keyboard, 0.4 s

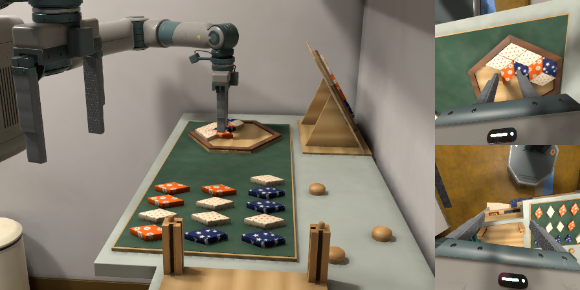R -216 236 724, 0 100 0, 37 0 93, 128. L 14 446 1494, 0 100 0, 12 0 99, 52. Base. Camera 500, 0 32 95, 100 0 0

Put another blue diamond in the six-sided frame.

L> d15 r4 s63 q6
